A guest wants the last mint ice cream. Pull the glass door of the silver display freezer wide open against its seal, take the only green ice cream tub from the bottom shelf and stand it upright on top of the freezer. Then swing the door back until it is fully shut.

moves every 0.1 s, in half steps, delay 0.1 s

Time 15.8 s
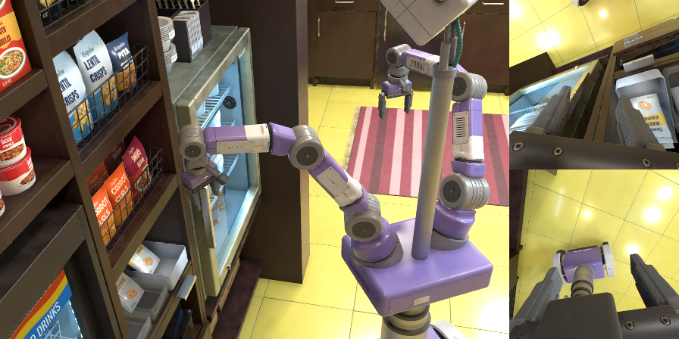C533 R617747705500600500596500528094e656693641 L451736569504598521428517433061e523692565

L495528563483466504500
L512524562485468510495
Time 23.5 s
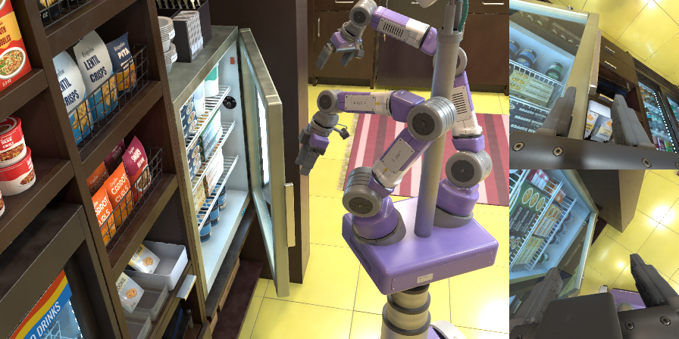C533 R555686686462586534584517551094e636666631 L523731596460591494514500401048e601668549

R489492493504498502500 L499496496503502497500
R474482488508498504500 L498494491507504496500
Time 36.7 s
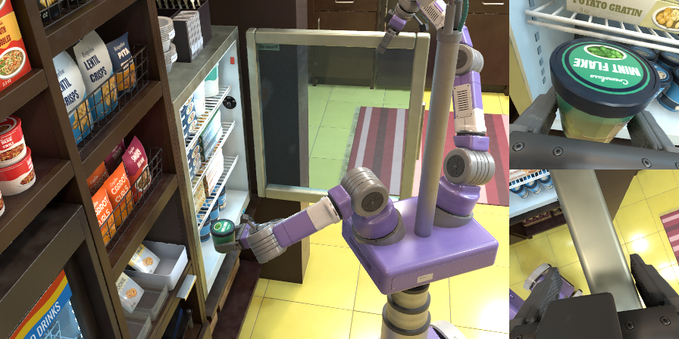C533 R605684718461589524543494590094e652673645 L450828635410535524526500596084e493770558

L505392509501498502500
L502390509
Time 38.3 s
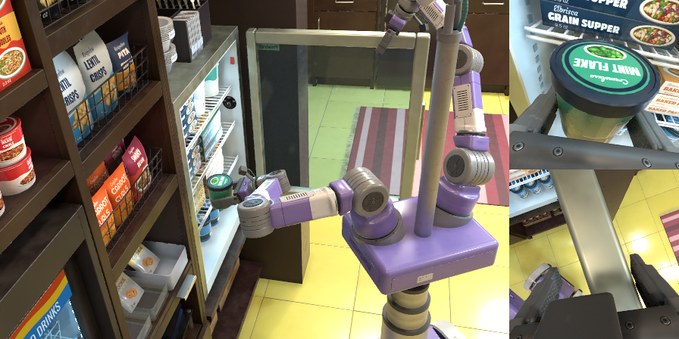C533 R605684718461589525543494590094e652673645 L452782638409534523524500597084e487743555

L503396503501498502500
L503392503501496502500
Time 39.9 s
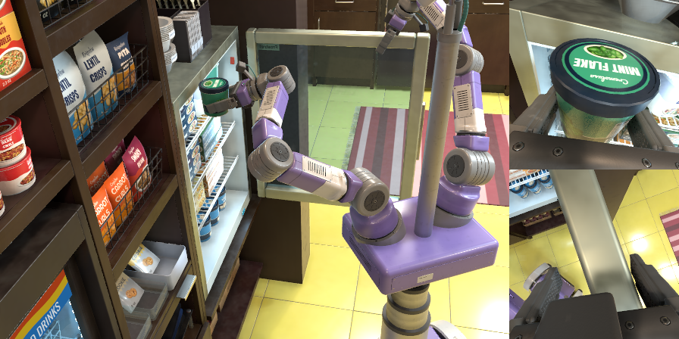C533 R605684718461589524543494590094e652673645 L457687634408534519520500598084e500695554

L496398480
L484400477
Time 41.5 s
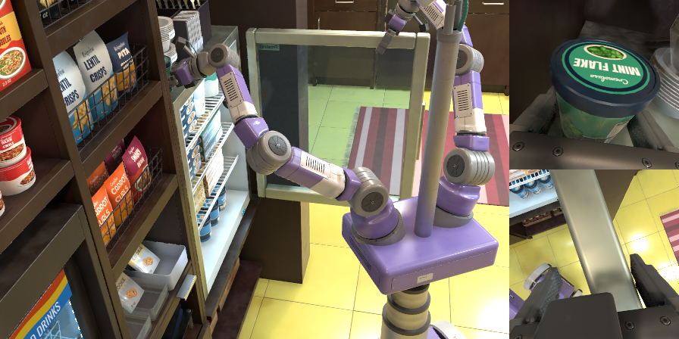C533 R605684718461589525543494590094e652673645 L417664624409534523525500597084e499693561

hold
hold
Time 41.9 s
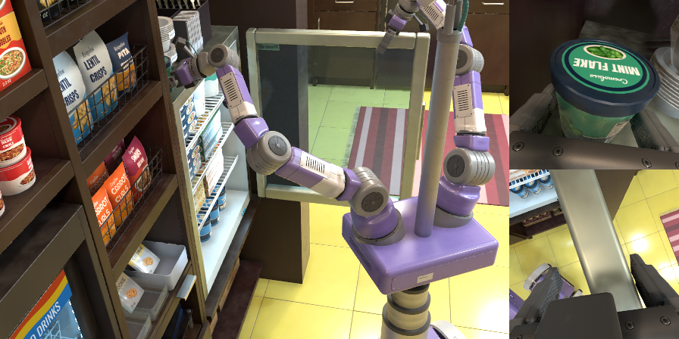C533 R605684718461589525543494590094e652673645 L417664624409534523524500597094e499693561

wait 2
R493498495498500501500 L502502499
R487498487495498504500 L504502499
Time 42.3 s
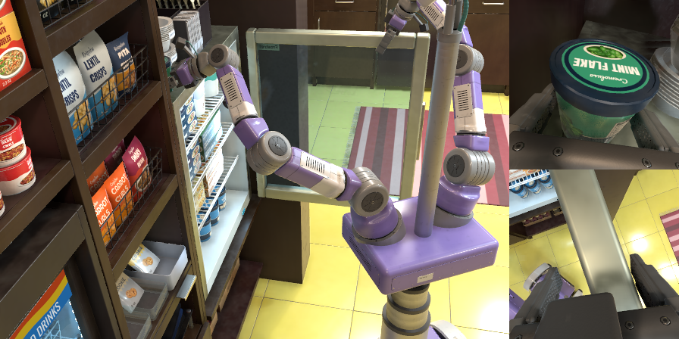C533 R605684718461589524543494590094e652673645 L417664624409534523524500597094e499693561

R475496476494496505500 L512500495
R471496467491496505500 L518500493500498500500
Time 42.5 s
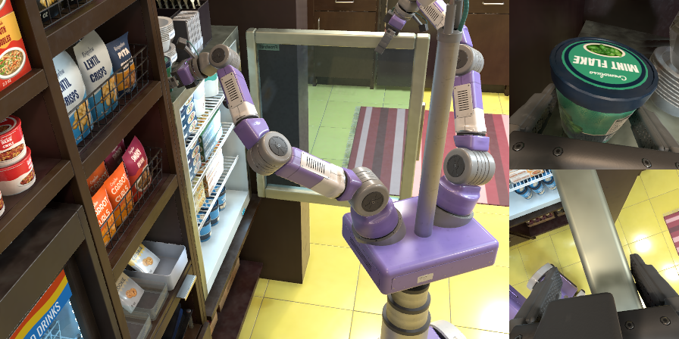C533 R604684717460589523542496591094e652673645 L418665624409534523524500597094e499694560

R466494458487496506500 L528500490500494500500
R463492452485494507500 L538498490499492498500
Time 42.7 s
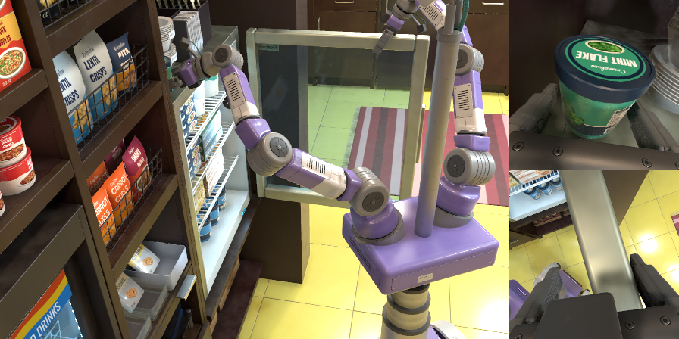C533 R600683712457588518541501591094e652672644 L421665623408534522523500597094e499693559

R462490441481492508500 L552492491499492498500
R459486428475492510500 L560488492500492500500
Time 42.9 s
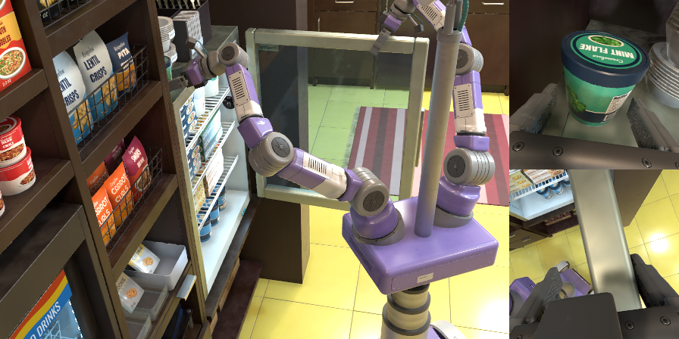C533 R596683707454588511538508592094e651672644 L426664622408534519520500598094e500692557

R453480414472490513500 L566484492502490499500
R448478405469488513500 L567480494502490499500
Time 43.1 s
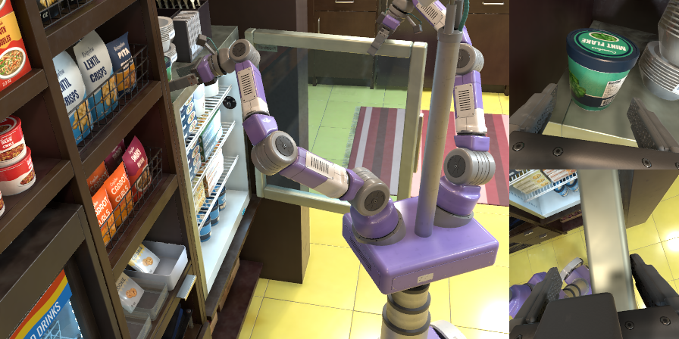C533 R593681701451587504536516592094e651671643 L431663621407533517518500598094e502690555

R446476402469484513500 L564478496500492500500
R447476404469482513500 L554478497499492498500
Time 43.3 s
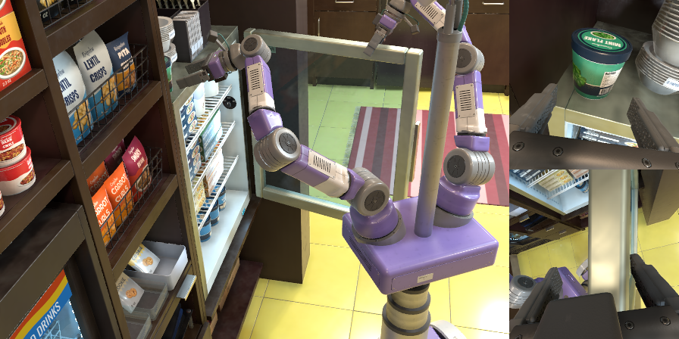C533 R586678688446583488529532590094e651670641 L441660621407534513513500599094e504688555

R444478406470480511500 L537484498
R439482410475478513500 L523492499500498500500
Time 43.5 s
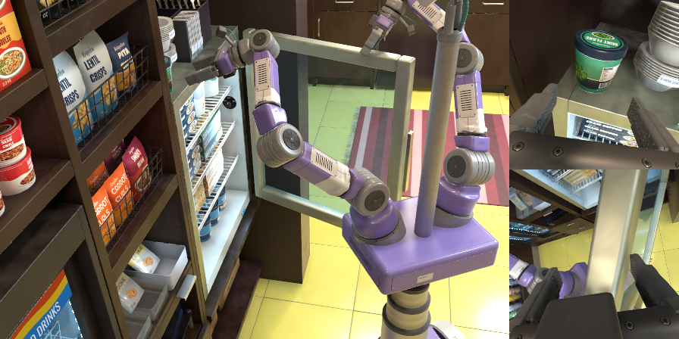C533 R582676679444580478523541588094e651669641 L445658620407534510511500599094e506685556

R432488414480474514500 L508498501
R430492418486470514500
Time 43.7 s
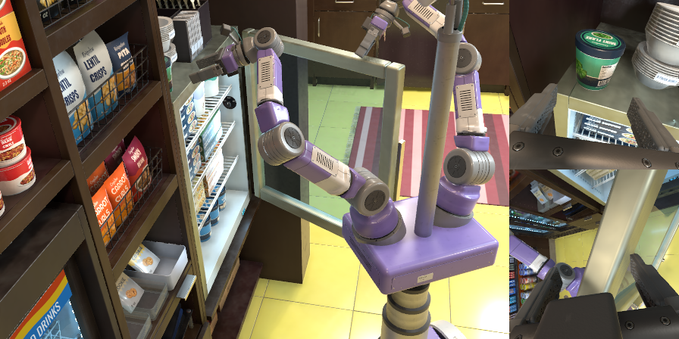C533 R573674667443573462511552585094e650669640 L448657620406534510510500599094e507684556

R428496425490470516500
R426500432496472517500
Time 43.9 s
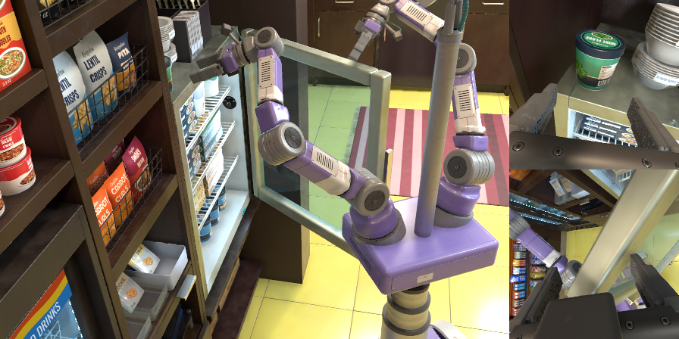C533 R565673658444568452498557582094e647670641 L448657620406534510510500599094e507684556

R426504439501474517500
R426506442505476519500
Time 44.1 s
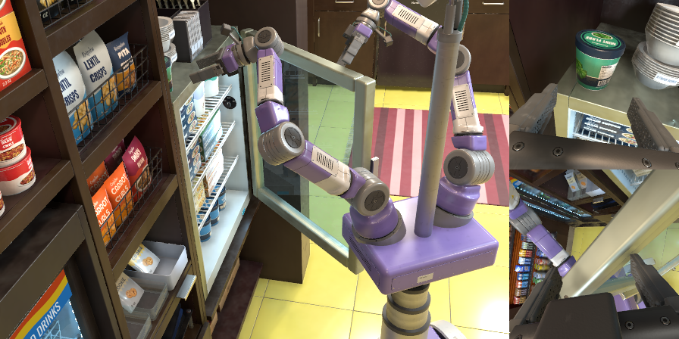C533 R559673652445564447488557581094e643671642 L448657620406534510510500599094e507684556

R427506449511480520500
R425508453514484520500
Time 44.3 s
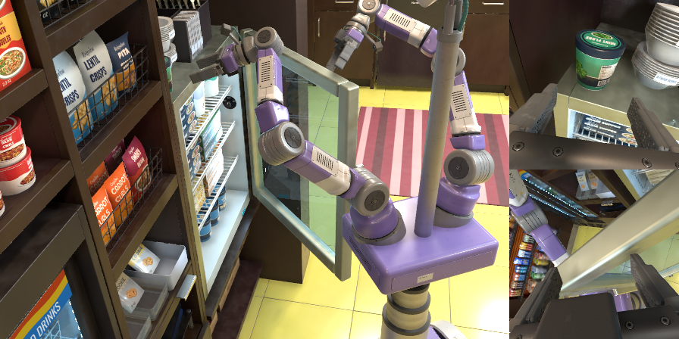C533 R549674644446561442474553581094e639671642 L448657620406534510510500599094e507684556

R423510460518488519500
R425512466520492518500
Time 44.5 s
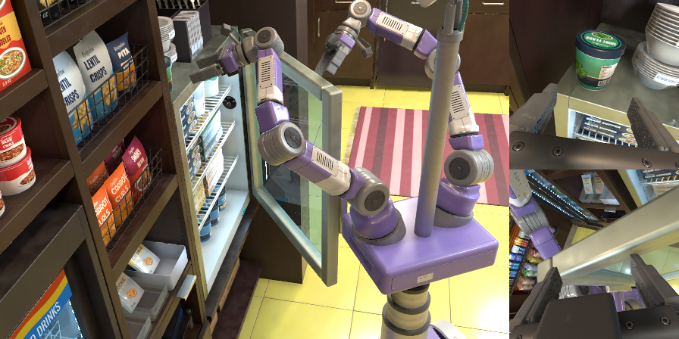C533 R541675639445560443466546582094e634672642 L448657620406534510510500599094e507684556

R425512471521496519500
R424514474522498518500
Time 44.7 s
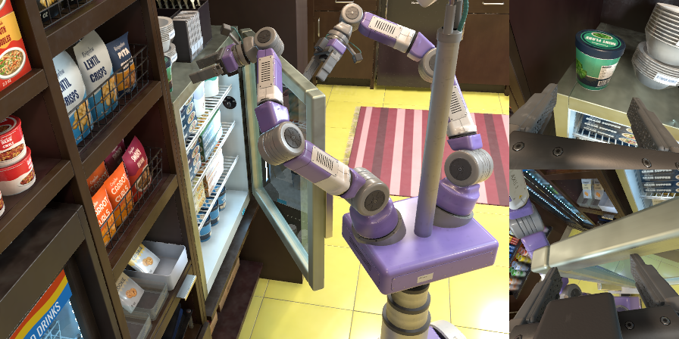C533 R532677636442561446461537584094e630672641 L448657620406534510510500599094e507684556

R424514477525500518500
R424512480524502519500
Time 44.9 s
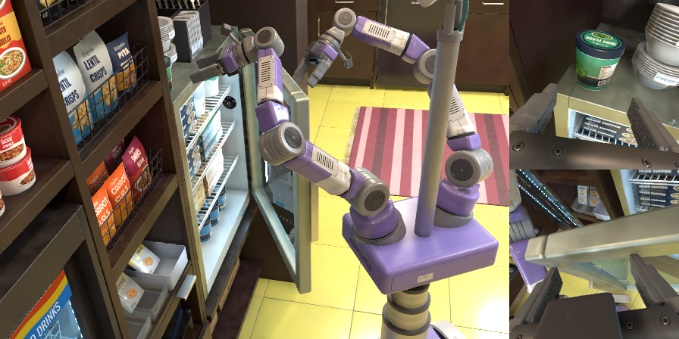C533 R526678633439561449458529586094e626673639 L448657620406534510510500599094e507684556

R424510483524502519500
R425510487525502518500
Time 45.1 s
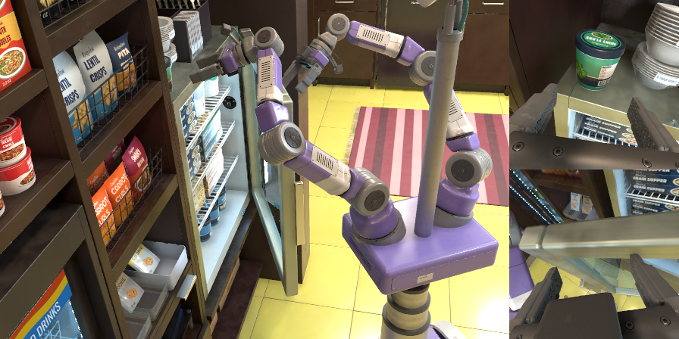C533 R515680630433561457457515589094e622673637 L448657620406534510510500599094e507684556

R424510490525504518500
R424508493524504519500
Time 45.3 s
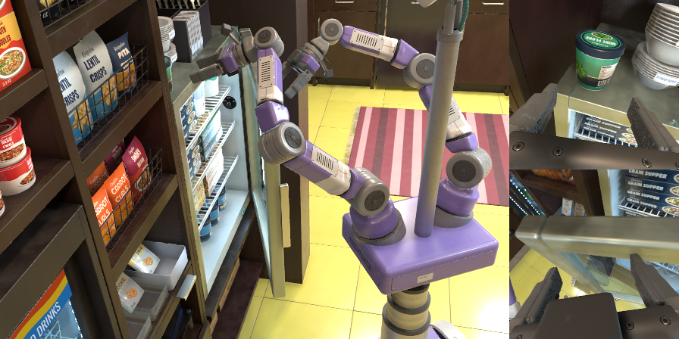C533 R509680629430560462456506590094e617674635 L448657620406534510510500599094e507684556

R425508494525504521500
R426510498525506521500
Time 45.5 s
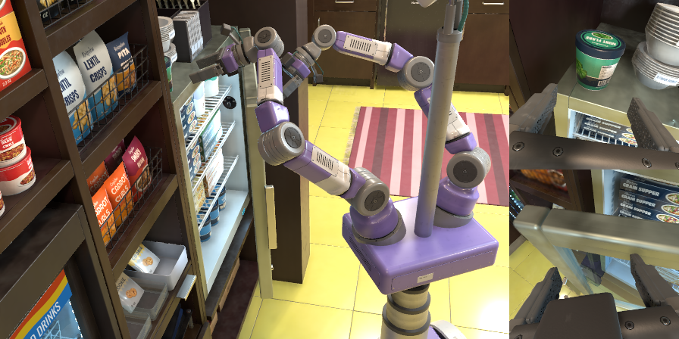C533 R499682628424557470458492590094e613675633 L448657620406534510510500599094e507684556

R426512501524506519500
R426512504524506519500
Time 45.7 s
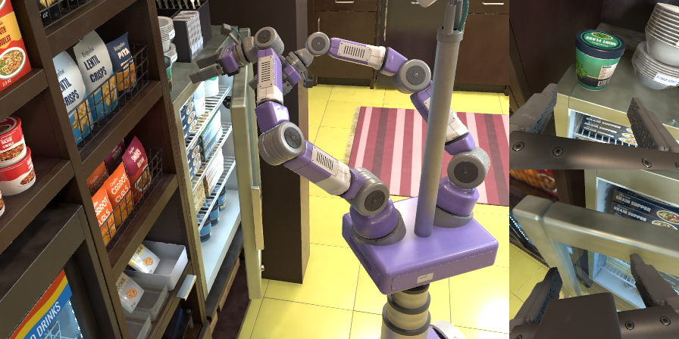C533 R490683628419554477461480590094e609676631 L448657620406534510510500599094e507684556

R425512507524506519500
R428512510522506521500
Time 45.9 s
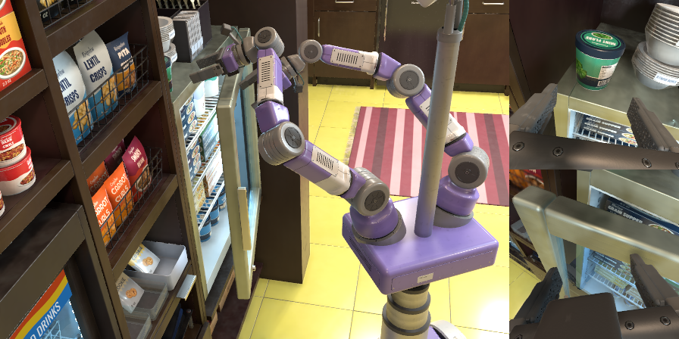C533 R482684628415549483465469588094e604679628 L448657620406534510510500599094e507684556

R429512512521508519500
R433512513521508519500
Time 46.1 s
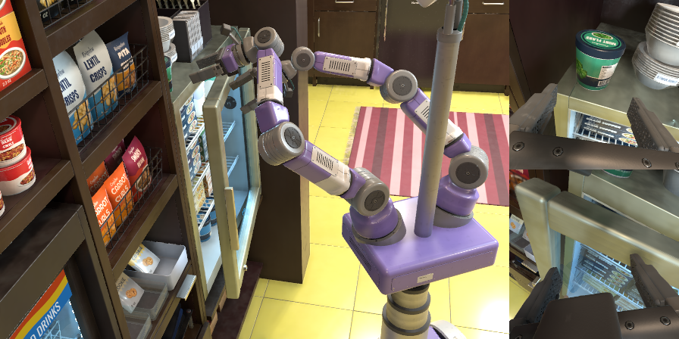C533 R474686630411544489470459586094e599682626 L448657620406534510510500599094e507684556

R441510513520506518500
R450508512516506516500 L500500500
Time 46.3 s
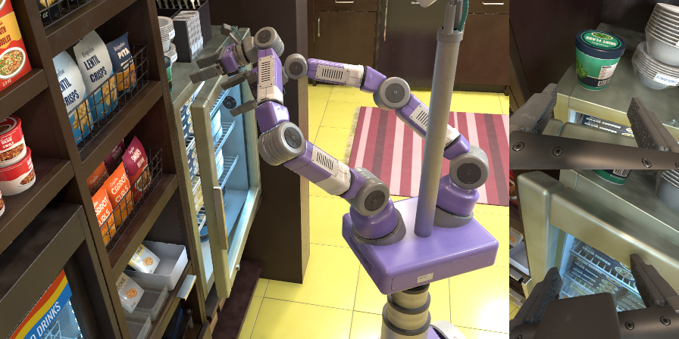C533 R467687631408538495475451583094e593686624 L448657620406534510510500599094e507684556

R460508512511506514500
R471506509509504511500
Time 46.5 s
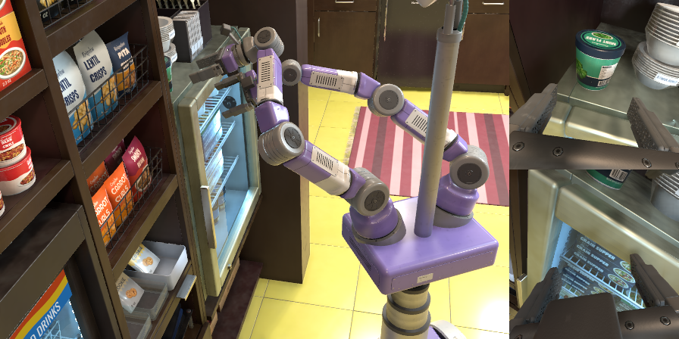C533 R462688632406533499480445581094e589690622 L448657620406534510510500599094e507684556

R482502507505502506500
R491502502503502503500
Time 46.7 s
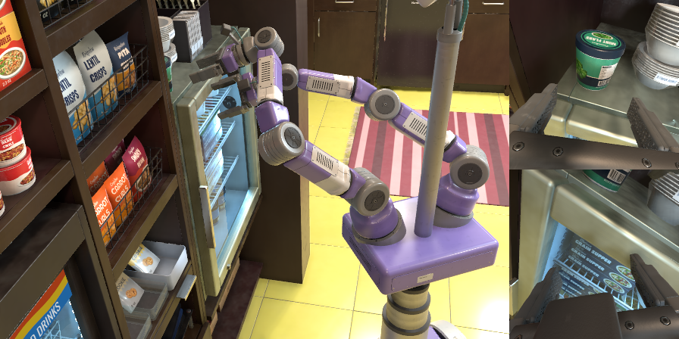C533 R459688633405530501483442580093e586693621 L448657620406534510510500599094e507684556

hold
hold
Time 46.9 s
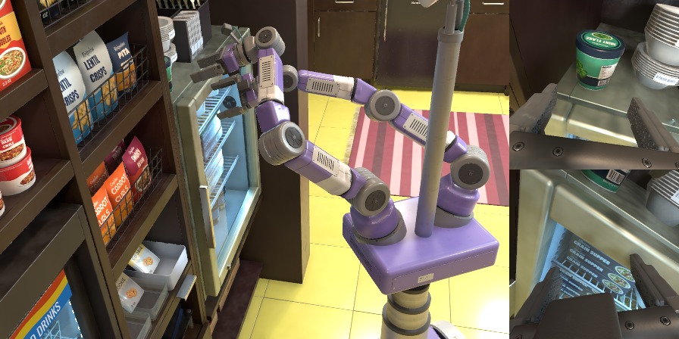C533 R459688633404529502484441579094e585694620 L449657620406534510510500599094e507684556

hold
hold
L494502502
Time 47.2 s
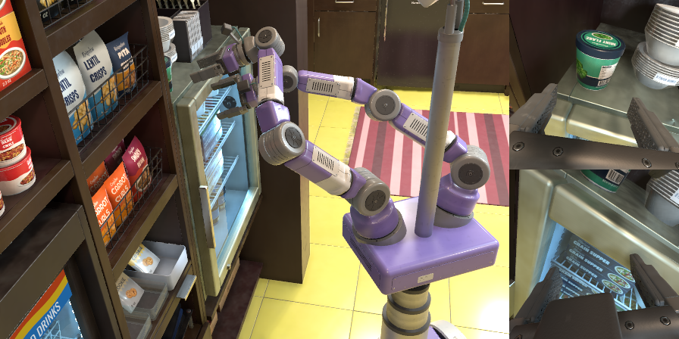C533 R459688633404528503485441579094e586693620 L449657620406534510510500599094e507684556

L491504502
hold
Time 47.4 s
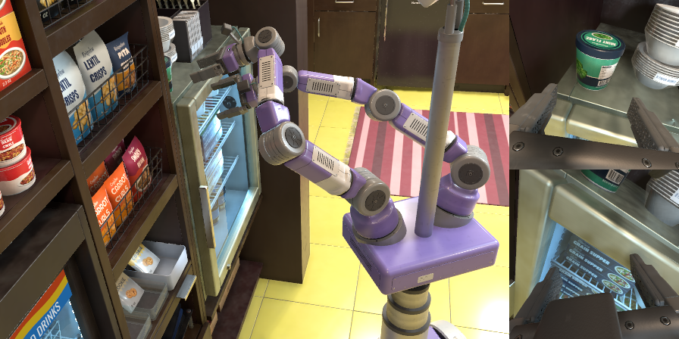C533 R459688633404528503485441580094e586693620 L449657620406534510510500599094e507684556

hold
hold
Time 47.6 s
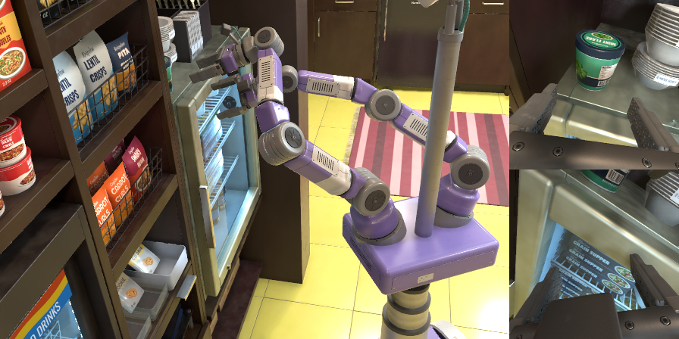C533 R459688633404528503485441580094e586693620 L448657620406534510510500599094e507684556

R506500501
R521498501
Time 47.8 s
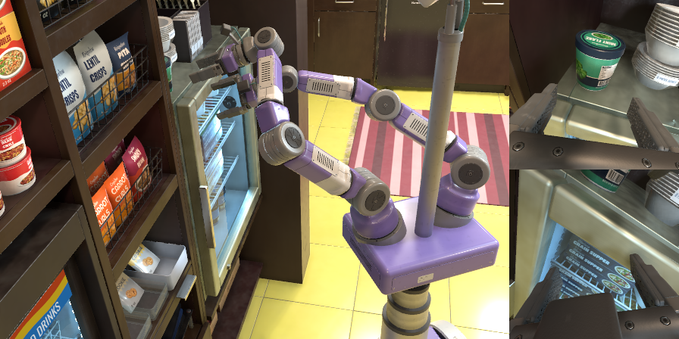C533 R459688633404528503485441579094e586693620 L448657620406534510510500599094e507684556

R550496501
R574490502
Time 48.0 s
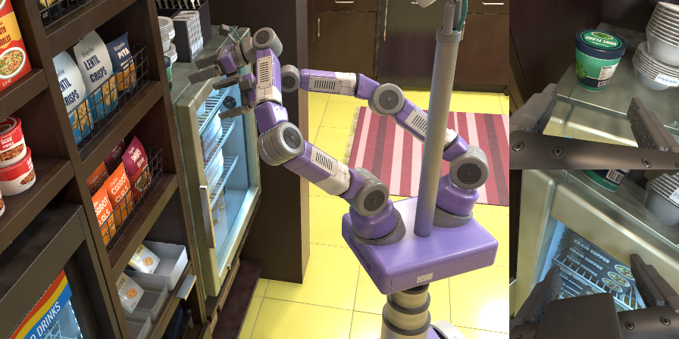C533 R462688633404529502484441579094e589689622 L447658620406534510510500599094e507684556

R581490501
R574494499
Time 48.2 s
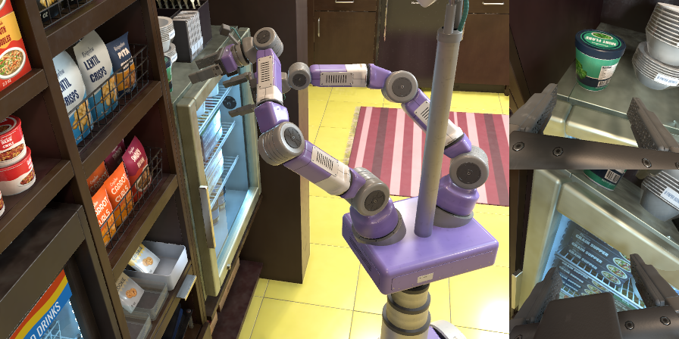C533 R468687633404528502484441579094e598681625 L448657620406534510510500599094e507684556

R554498500
R536498499 L500500500
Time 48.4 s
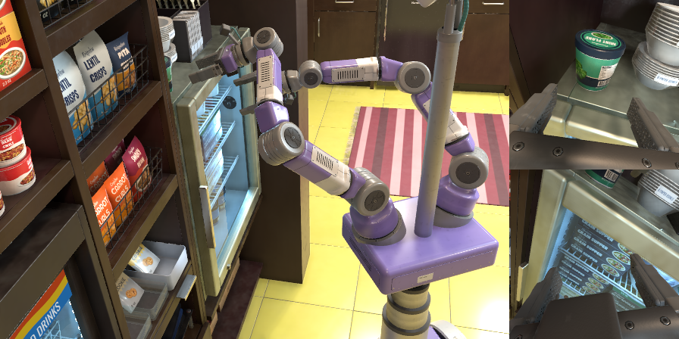C533 R477686633404528502484441579094e608674626 L448657620406534510510500599094e507684556

R516500500
R503500500
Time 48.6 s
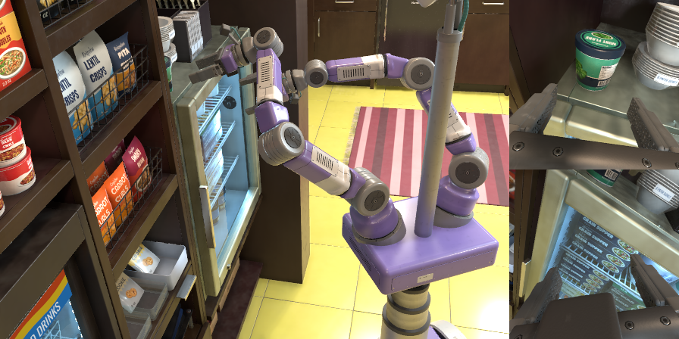C533 R482686633404529502484441579094e612672626 L448657620406534510510500599094e507684556

hold
hold
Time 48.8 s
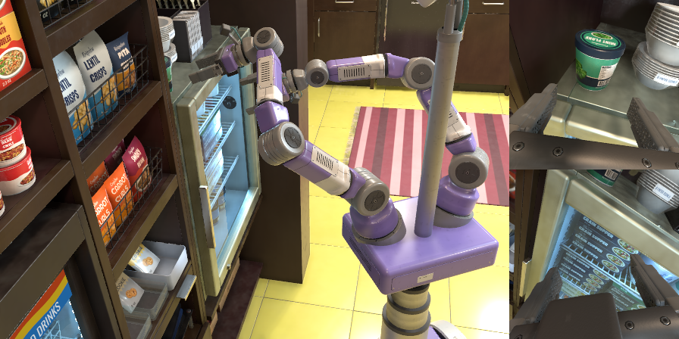C533 R482686633404529502484441579094e612672626 L448657620406534510510500599094e507684556

hold
hold
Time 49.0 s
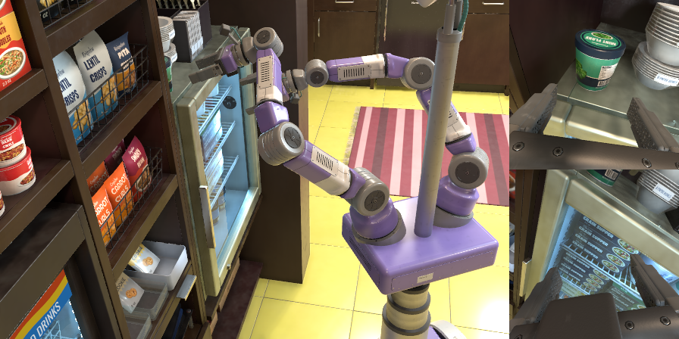C533 R482686633404529502484441579094e612672626 L448657620406534510510500599094e507684556

hold
hold
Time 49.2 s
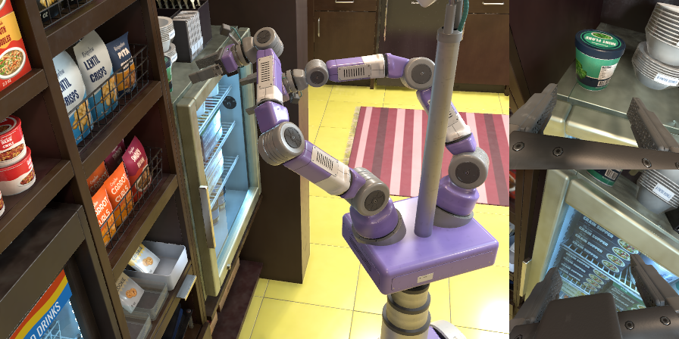C533 R482686633404529502484441579094e612672626 L448657620406534510510500599094e507684556

hold
hold
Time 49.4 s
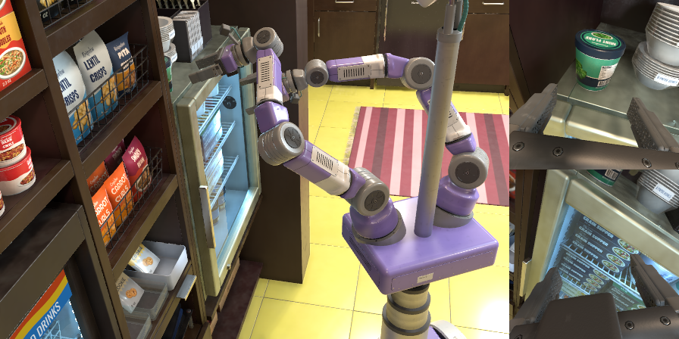C533 R481686633404529502484441579094e612672626 L448657620406534510510500599094e507684556

hold
hold
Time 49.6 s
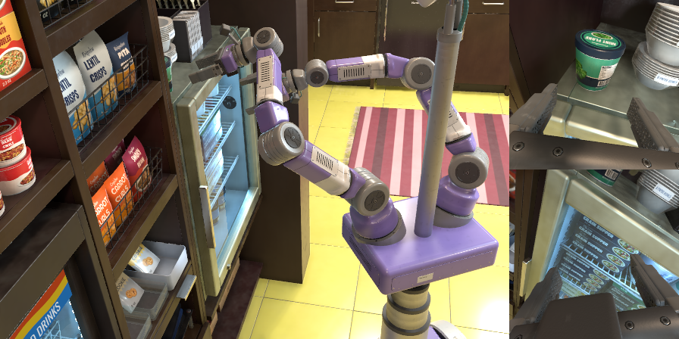C533 R481686633404529502484441579094e612672626 L448657620406534510510500599094e507684556

done
